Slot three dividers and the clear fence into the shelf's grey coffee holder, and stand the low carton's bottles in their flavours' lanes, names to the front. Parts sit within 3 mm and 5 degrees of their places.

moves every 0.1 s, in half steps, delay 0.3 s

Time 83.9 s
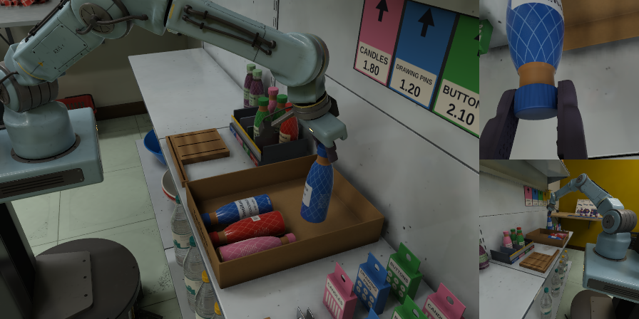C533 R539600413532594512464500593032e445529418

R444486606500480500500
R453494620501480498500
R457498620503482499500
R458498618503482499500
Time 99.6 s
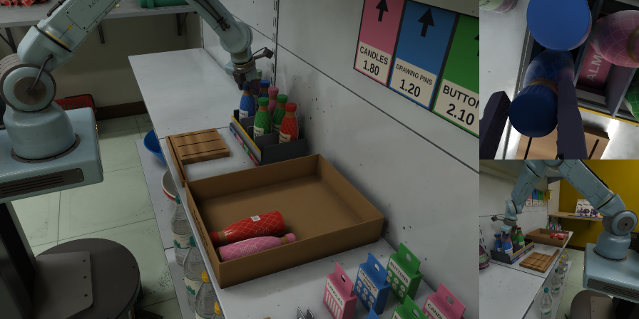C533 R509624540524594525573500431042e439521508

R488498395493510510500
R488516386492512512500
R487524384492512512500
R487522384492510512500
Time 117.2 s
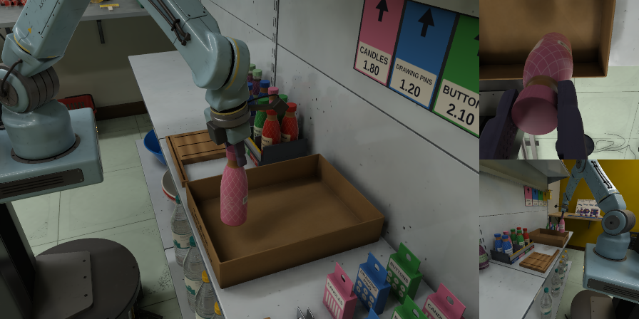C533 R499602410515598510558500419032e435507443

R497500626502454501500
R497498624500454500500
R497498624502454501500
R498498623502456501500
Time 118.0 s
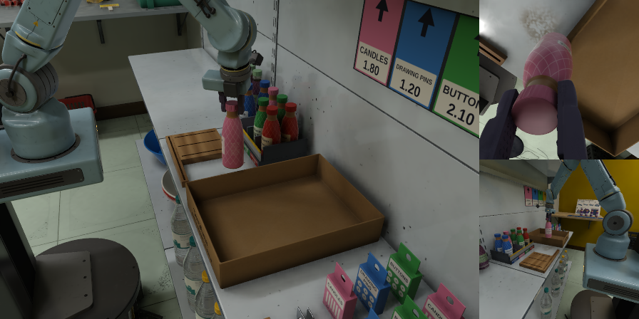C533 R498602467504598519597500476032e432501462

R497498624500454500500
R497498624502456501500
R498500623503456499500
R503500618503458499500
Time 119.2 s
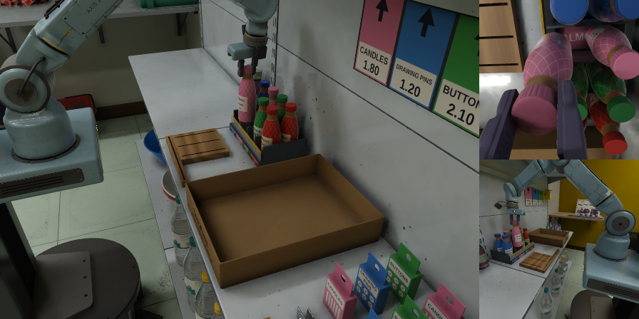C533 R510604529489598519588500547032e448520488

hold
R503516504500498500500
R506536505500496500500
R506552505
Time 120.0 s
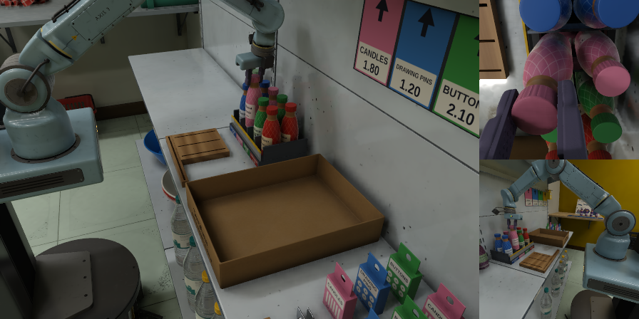C533 R513615530490598519587499549032e453526490

R501526498e510514498
R500512500e504506502
hold
hold
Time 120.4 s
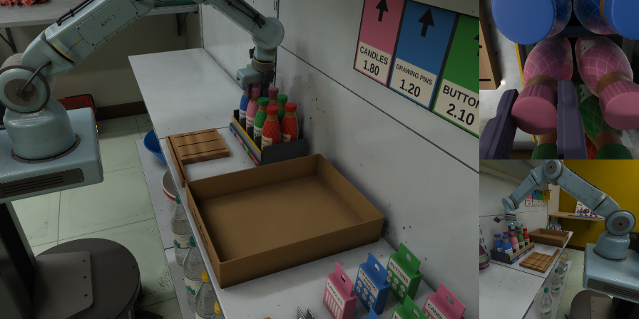C533 R513624530490598519587500549032e456531489

R500504500500500500510
hold
hold
hold
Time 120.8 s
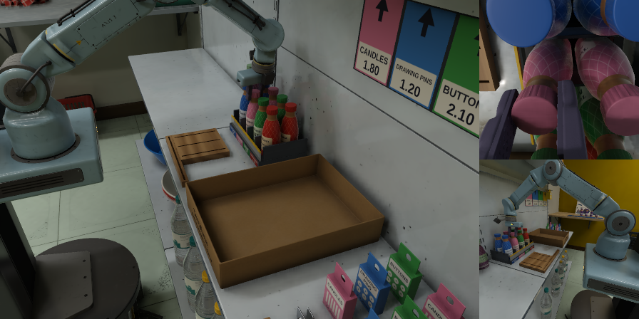C533 R513624530490598520587500549032e456531489

R500496500
R504472497
R508448497498496499500
R513442502492482494500
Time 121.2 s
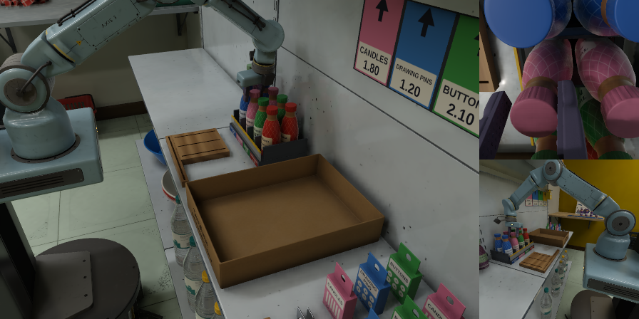C533 R513624530490598520587500549042e456531489

R514452512484464487500
R516468517481454484500
R517482520480452481500
R519488521480452478500
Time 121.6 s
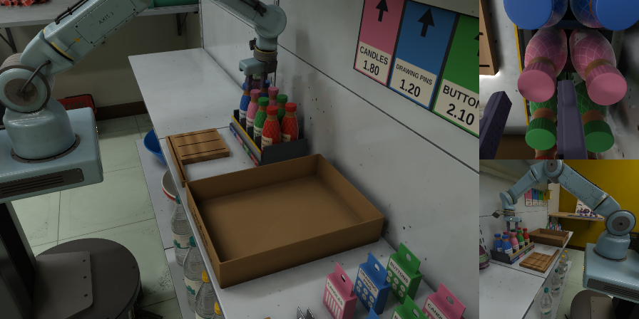C533 R516613531492599512579499561042e453528492

R518486522482450478500
R519486521484452478500
R515488519488460480500
R509492513495476488500
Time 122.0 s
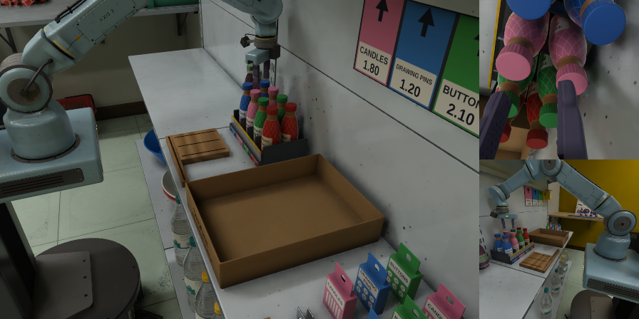C533 R519609536506600498551499586042e450528499

hold
hold
hold
R514530494
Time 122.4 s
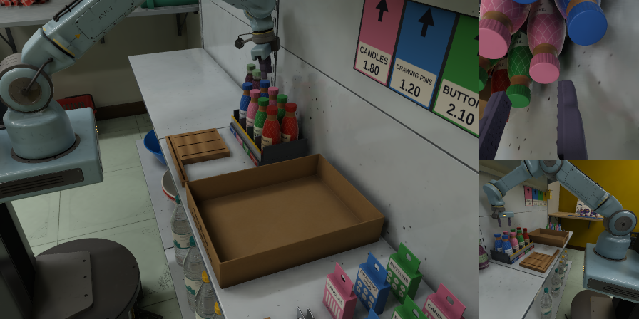C533 R522608538516599495533500594042e449527501

R528560489499500497500
R527572491
R515562497500500500500
R507542495
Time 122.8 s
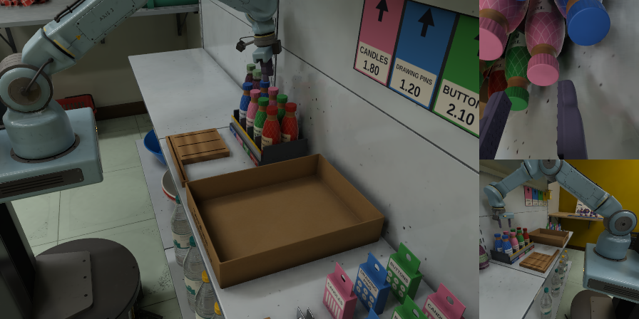C533 R524612537516599495533500594042e450529501

R503518495
R499504497
hold
hold
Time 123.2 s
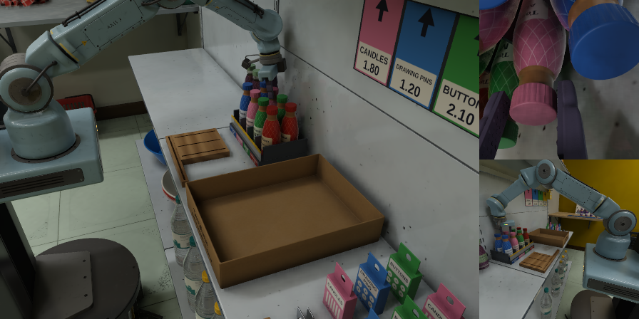C533 R527623536517598494533500594042e455537502

R500498500500500500460
R500498500500500500460
R500500500500500500460
hold
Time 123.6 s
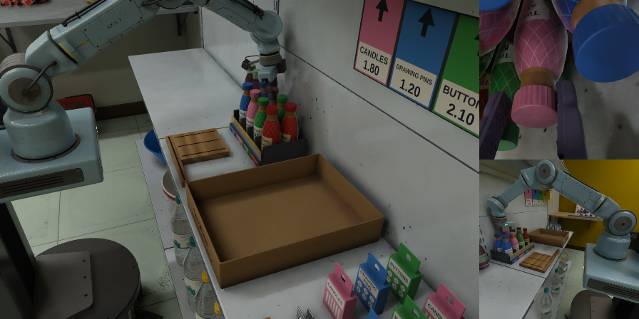C533 R527624536517598494533500594042e455537502

hold
hold
hold
R497496501
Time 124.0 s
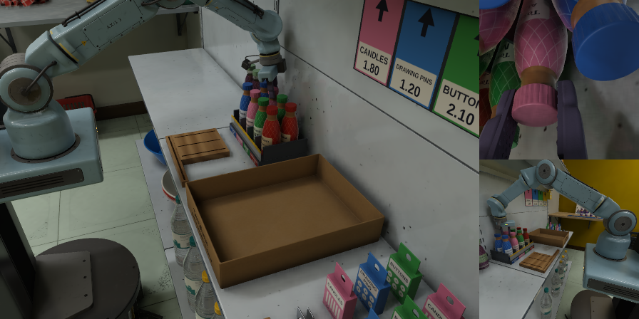C533 R527624536517598494533500594032e455537502

R497494501
R497494501
R498498499
R498502499
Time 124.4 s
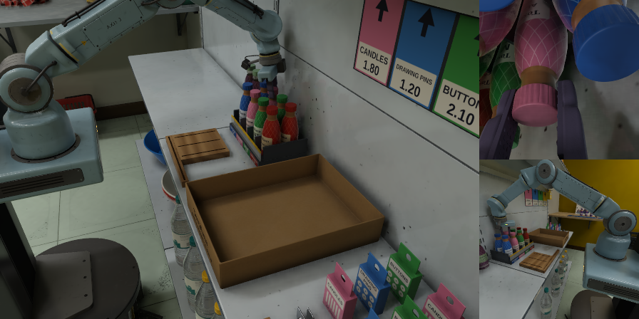C533 R526623536517598494533500594032e454536502

R498506499
hold
hold
R500504500500500500510
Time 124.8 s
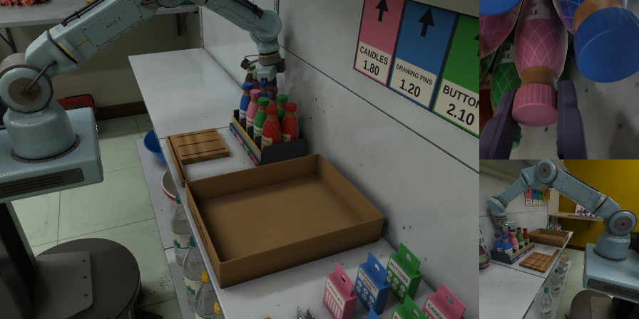C533 R526624536517598494533500594032e454536502

hold
hold
hold
R499488502
R497464505
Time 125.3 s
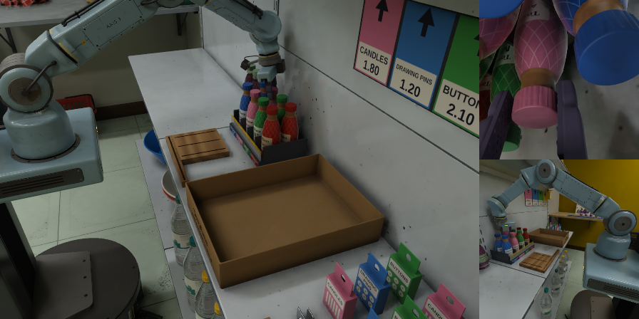C533 R526624536517598494533500594042e454536502

R497444492
R500436464
R505444442e492460453
R507458438
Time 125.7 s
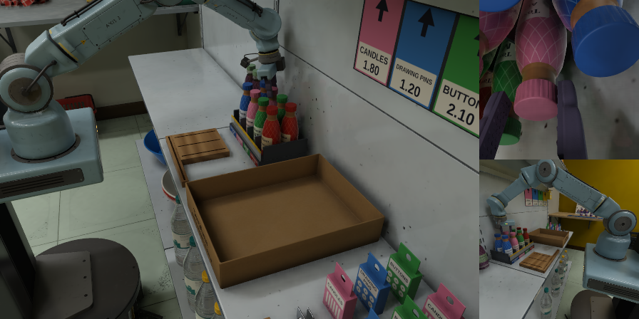C533 R526621536517598494533500594042e453535502

R507478452
R502492479
hold
hold
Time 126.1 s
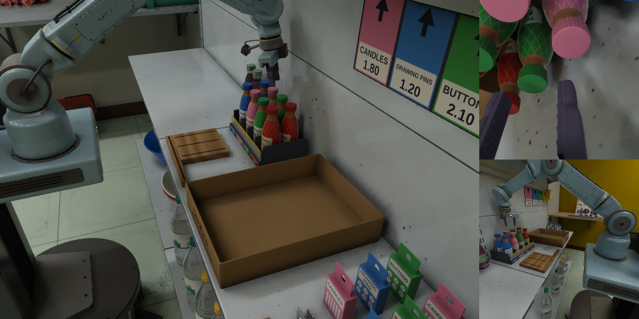C533 R527608525517598495533500594042e451525493

hold
R518530496499500502500
R531560491
R529572492
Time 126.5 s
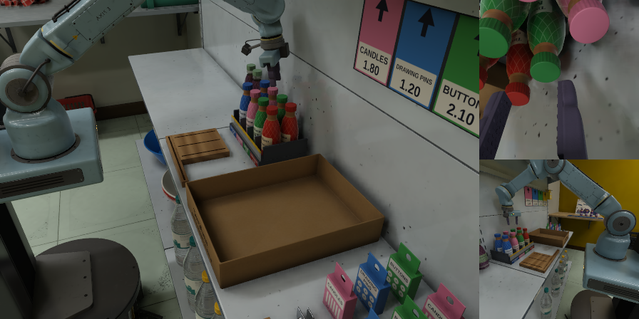C533 R527608523517598495533500594042e451525492

R516560495
R507542495
R501520494
hold
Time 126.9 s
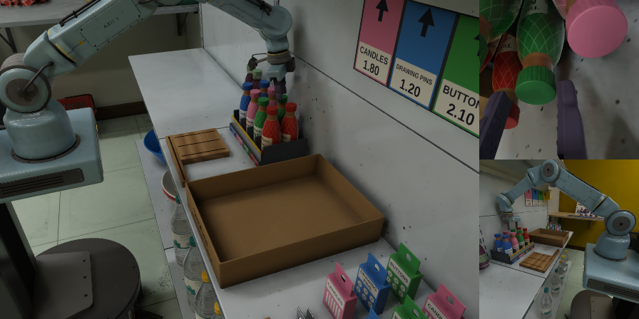C533 R532620522516599494533500594042e456533493

hold
R501500498
R501500498500500500460
R500500500500500500460
R499500502500500500460
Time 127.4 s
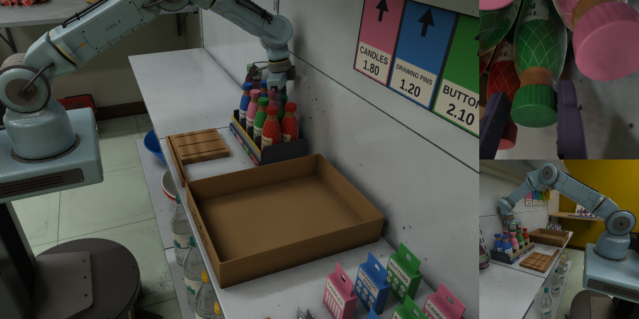C533 R532624521516599494533500594042e458536493

hold
R500500500
hold
R500498500
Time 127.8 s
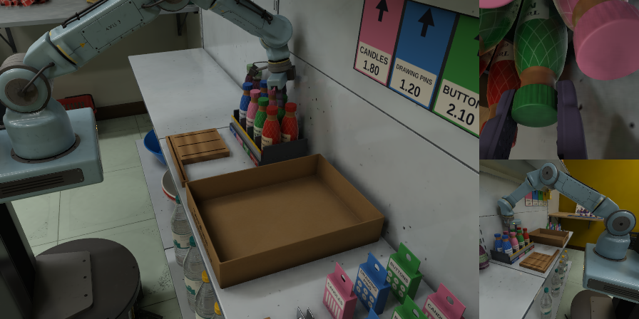C533 R532624521516598494533500594032e458536493

R500494500
R498492499
R496496500
R497500501
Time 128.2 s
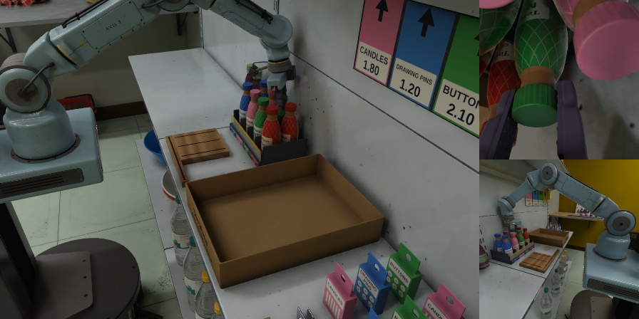C533 R532624521516599494533500594032e458536493

R500504500
R500504500
hold
hold
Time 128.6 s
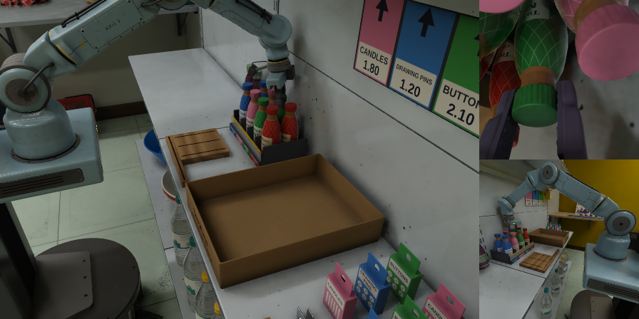C533 R532624521516599494533500594032e458536493

R500502500500500500510
hold
hold
hold
R497486501
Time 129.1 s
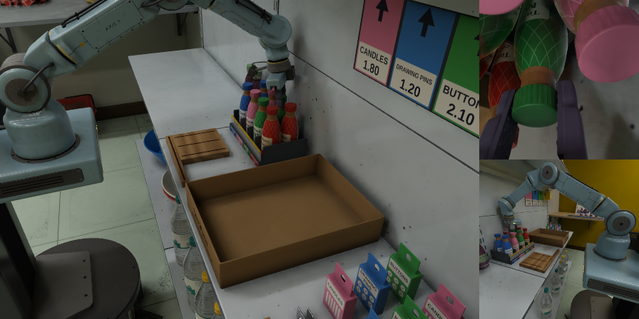C533 R532624521516598494533500594034e458536493

R496458504
R479432501
R452418489
R421426474500500500530
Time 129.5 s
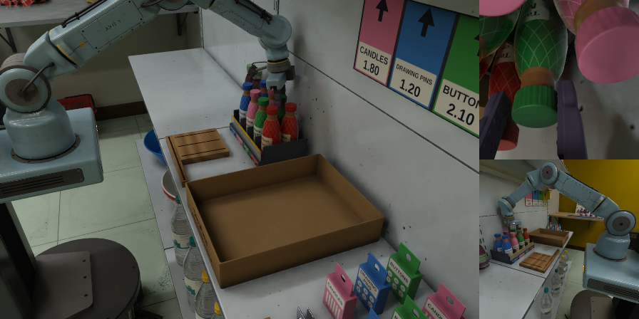C533 R532623521516599494533500594042e457535493

R401448465
R390468460
R383478456e422420463
R383482456
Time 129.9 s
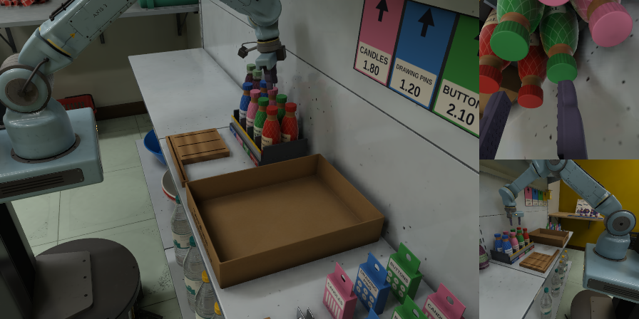C533 R519606518517598494533500594044e443514488

R382484458501500503500
R391484463
R413488469
R441492479
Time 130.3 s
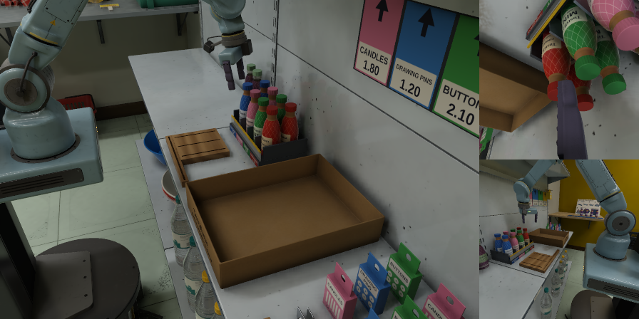C533 R493601508517598494533500594072e425498481

R471496490
hold
hold
hold
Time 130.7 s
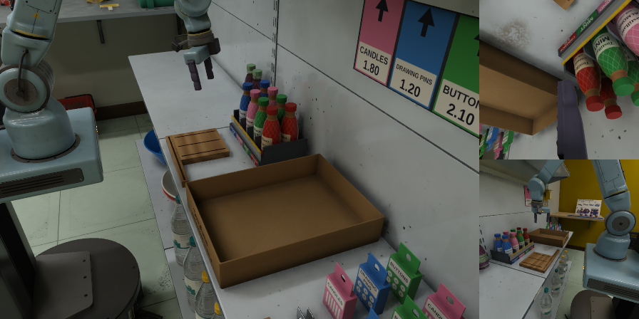C533 R476598502516599495533499594072e414492478

hold
hold
hold
hold
